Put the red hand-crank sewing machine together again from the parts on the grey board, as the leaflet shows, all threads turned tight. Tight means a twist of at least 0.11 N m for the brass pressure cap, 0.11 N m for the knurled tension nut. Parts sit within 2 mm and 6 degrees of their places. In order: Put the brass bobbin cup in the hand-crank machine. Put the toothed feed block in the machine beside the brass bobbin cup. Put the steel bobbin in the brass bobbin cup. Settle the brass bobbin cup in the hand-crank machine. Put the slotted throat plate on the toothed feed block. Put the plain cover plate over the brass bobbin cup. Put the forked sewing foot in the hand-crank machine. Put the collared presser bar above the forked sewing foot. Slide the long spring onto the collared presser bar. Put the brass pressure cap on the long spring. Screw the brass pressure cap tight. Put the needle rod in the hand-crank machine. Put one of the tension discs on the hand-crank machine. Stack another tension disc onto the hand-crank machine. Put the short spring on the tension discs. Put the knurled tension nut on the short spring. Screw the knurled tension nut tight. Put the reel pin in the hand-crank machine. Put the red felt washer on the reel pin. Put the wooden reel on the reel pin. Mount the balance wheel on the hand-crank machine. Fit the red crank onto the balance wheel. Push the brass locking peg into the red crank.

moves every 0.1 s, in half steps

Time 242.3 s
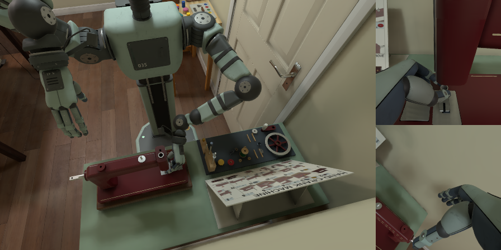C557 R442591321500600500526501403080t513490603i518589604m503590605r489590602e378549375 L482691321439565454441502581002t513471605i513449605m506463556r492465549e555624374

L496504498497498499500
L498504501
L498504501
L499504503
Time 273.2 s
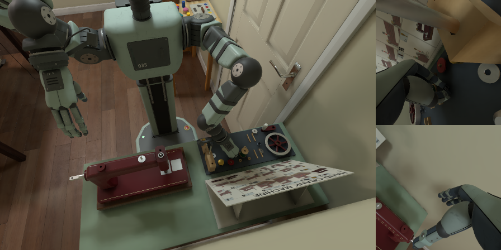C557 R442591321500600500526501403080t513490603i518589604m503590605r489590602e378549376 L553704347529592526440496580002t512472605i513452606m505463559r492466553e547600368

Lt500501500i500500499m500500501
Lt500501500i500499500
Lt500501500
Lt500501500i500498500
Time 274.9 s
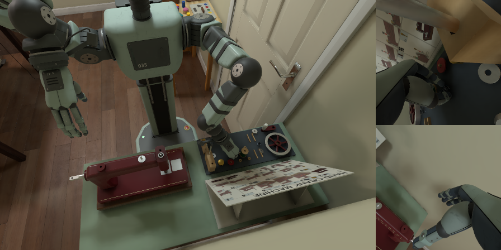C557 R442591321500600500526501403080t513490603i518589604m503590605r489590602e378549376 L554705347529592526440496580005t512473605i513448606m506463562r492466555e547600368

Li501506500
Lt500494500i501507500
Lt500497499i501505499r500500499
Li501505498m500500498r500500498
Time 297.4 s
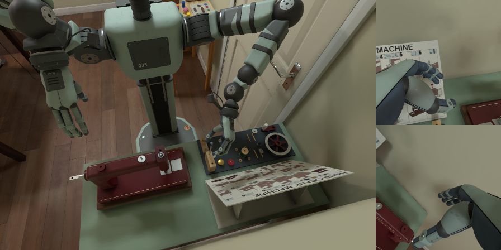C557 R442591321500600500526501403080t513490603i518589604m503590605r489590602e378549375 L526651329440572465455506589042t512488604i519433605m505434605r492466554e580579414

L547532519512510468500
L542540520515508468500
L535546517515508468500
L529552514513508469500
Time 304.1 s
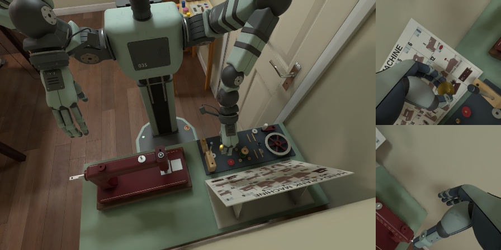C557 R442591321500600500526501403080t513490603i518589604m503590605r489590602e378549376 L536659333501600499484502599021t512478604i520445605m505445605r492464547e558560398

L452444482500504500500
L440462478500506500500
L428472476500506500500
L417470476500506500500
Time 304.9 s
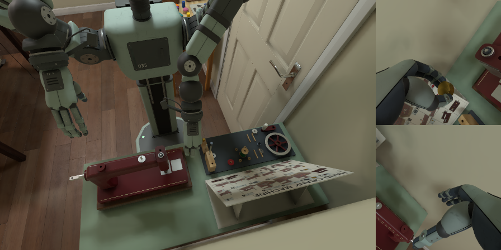C557 R442591321500600500526501403080t513490603i518589604m503590605r489590602e378549376 L502644324501600499491501600021t512478604i520445605m505445605r492464547e531550391

L411496489
L422502492
L438504493e456512477
L455504497
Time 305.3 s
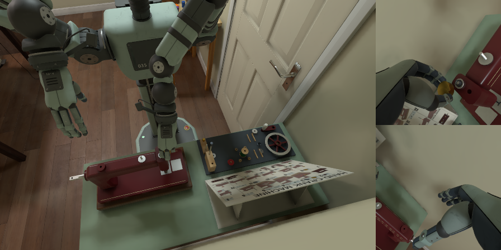C557 R442591320500600501526501403080t513490603i518589604m503590605r489590602e378549375 L484644321501600498493502600021t512478604i520445605m505445605r492464547e518551386

L473502499
L489500502
hold
hold
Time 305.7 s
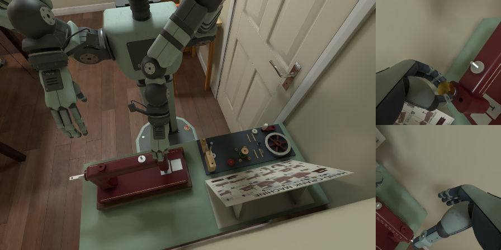C557 R442591321500600501526501403080t513490603i518589604m503590605r489590602e378549375 L480644321501600498493502600021t512478604i520445605m505445605r492464547e515552385

hold
hold
L502500503
L505500504
hold
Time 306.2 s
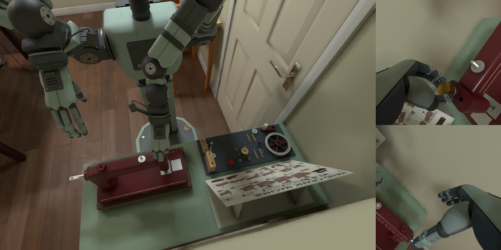C557 R442591320500600501526501403080t513490603i518589604m503590605r489590602e378549375 L481644321501600498493502600021t512478604i520445605m505445605r492464547e515552385

L502498503
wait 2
L501500502
L501504502499500503500
L501506502498500504500
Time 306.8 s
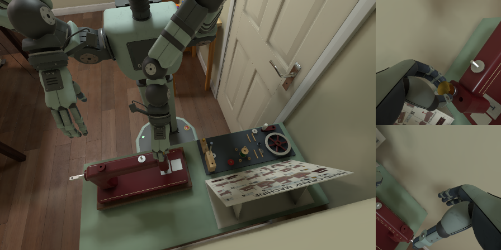C557 R442591321500600500526501403080t513490603i518589604m503590605r489590602e378549375 L480645321500600498493502600021t512478604i520445605m505445605r492464547e515552384

L501506502
L501506502498500501500
L499504503
L501504504
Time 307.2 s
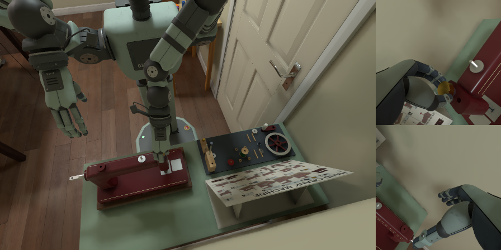C557 R442591320500600501526501403080t513490603i518589604m503590605r489590602e378549375 L480646321499600497493503600021t512478604i520445605m505445605r492464547e515553383

hold
L502502503
L502502503
hold
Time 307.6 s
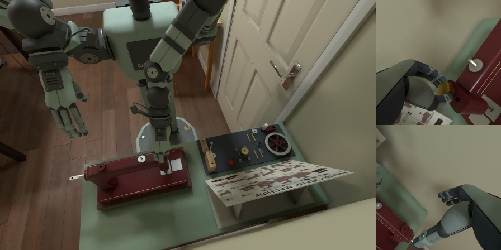C557 R442591320500600501526501403080t513490603i518589604m503590605r489590602e378549375 L480647321499600497493503600021t512478604i520445605m505445605r492464547e515553383

hold
hold
hold
L501498502500504500500t502487497
L501500502500522500500
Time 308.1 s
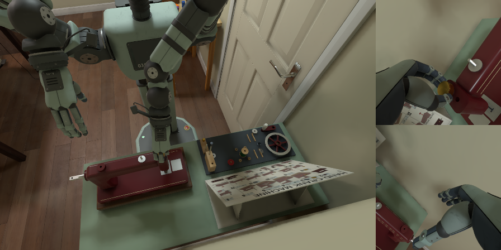C557 R442591320500600501526501403080t513490603i518589604m503590605r489590602e378549375 L480647321499600497494503600021t512478604i520445605m505445605r492464547e516553383

L502500503500544500500
L501500504501566502500
L501500504501580502500
L501500504498586501500
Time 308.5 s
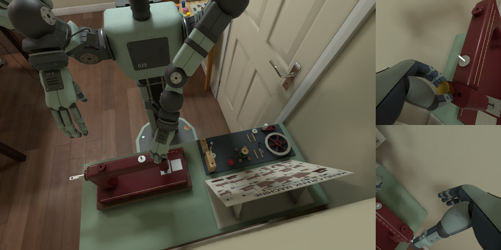C557 R442591320500600501526501403080t513490603i518589604m503590605r489590602e378549375 L480648321498600499539502592021t513478604i520445606m505445605r492464547e530555383

L499500503498588501500
L499500503500588500500
L499500503499586498500
L499500503499586498500
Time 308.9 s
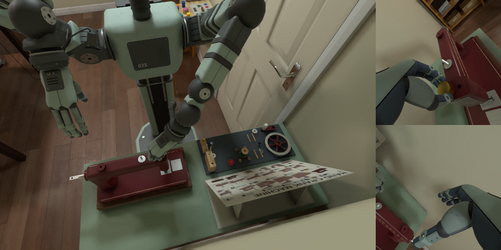C557 R442591321500600500526500403080t513490603i518589604m503590605r489590602e378549376 L480648320498600500588502548021t513478604i520445606m505445605r492464547e538562380

L499500503500588500500
L499500503500588500500
L499502503500586500500
L499502503500586500500
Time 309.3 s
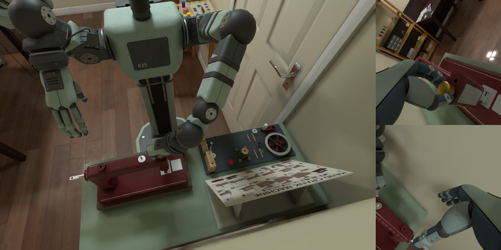C557 R442591321500600500526500403080t513490603i518589604m503590605r489590602e378549376 L480648320498600501599502483021t514479605i520445606m505446605r492464547e533570372

L501500504500584500500
L502500503500572500500
L502500503499554498500
L502500503499530498500
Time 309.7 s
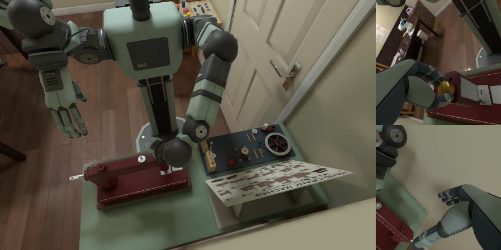C557 R442591320500600501526501403080t513490603i518589604m503590605r489590602e378549376 L480648321499600501575501434021t514478605i520445606m505445605r492464547e523579366

hold
Lt499487497
hold
hold
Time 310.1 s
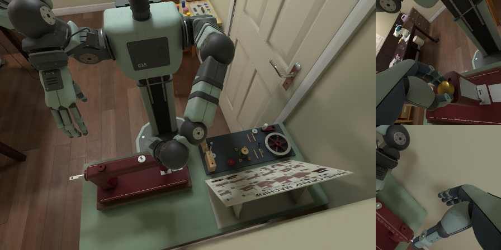C557 R442591321500600500526500403080t513490603i518589604m503590605r489590602e378549376 L480648321500600501573501431021t513478605i520445606m505445605r492464547e522580366

L501498502500500500500
L501496502
L501494502
L501492502
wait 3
L501498504
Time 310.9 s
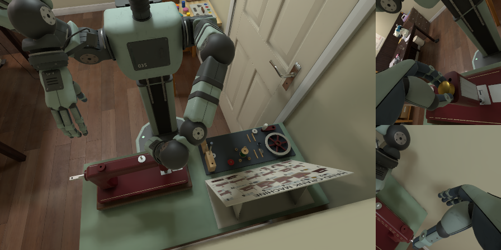C557 R442591320500600501526501403080t513490603i518589604m503590605r489590602e378549376 L480648321500600501573501431021t513478605i520445606m505445605r492464547e522580366

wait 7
Lt499490497i500506498m499504498
Lt500497500i500502500m500501500
Lt500501500i500499500m500499500
L502498503
Li499499500m500499500
Lt500501500i500499500m500499500
Lt500503500i500496500m500496500
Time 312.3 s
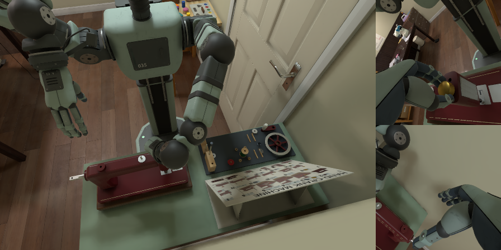C557 R442591320500600500526501403080t513490603i518589604m503590605r489590602e378549376 L480648321500600501573501431025t513481605i520443606m505443606r492464547e522580366

Lt500507499i500492499m500492499r500501503
Lm500492500r500501504
Lt500503500m500495500r500501504
Lr500501505
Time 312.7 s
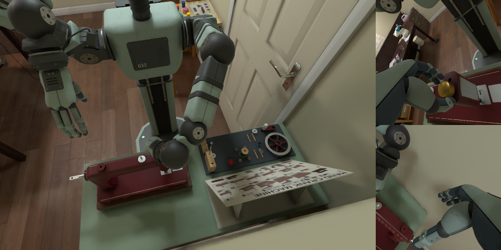C557 R442591320500600501526501403080t513490603i518589604m503590605r489590602e378549376 L480648321500600501573501431039t513487604i520435605m505436605r492465551e522580366

Lr500501504
L499500506r500501504
L492500513
L483498518
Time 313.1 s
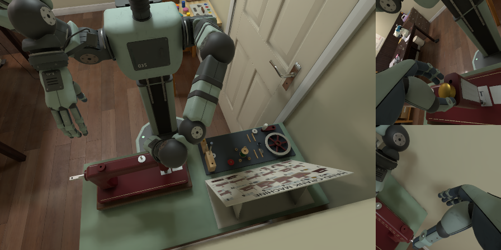C557 R442591320500600501526501403080t513490603i518589604m503590605r489590602e378549376 L479648322500600501573501431039t513487605i520435605m505435605r492466555e522579366

L478498510
L473498503t499497499
L472498509t498493499
L474500519t498491499
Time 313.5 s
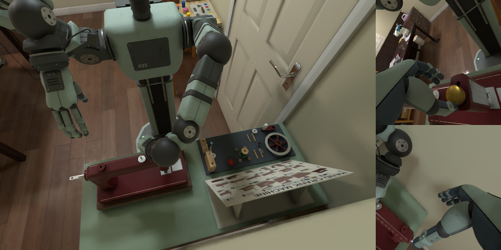C557 R442591320500600501526501403080t513490603i518589604m503590605r489590602e378549376 L474648322500600501573501431046t510494604i520435605m505435605r492466555e520579366

L487500531t500488499
L504498538t504488500
L524498532t507489500
L537500519t510495500
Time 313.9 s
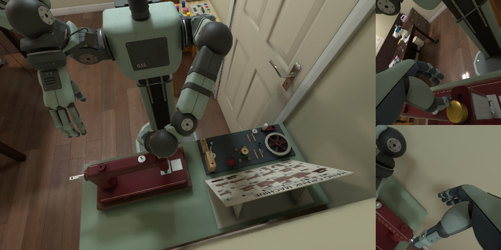C557 R441591321500600500526500403080t513490603i518589604m503590605r489590602e378549376 L474648328500600501572500431030t509477603i520435605m505435605r492466555e521574368

L537502497t508501501
L527502479t506505501
L507502471t502508502
L491500472t498510502
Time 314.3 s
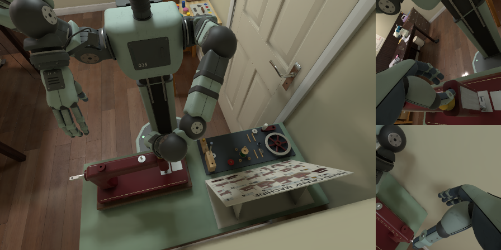C557 R442591321500600500526501403080t513490603i518589604m503590605r489590602e378549375 L479648325500600501573501431030t523478603i520435605m505435605r492466555e522576367

L479500480t494512502
L472500490t490509501
L467500505t488503500
L471500517t488496499
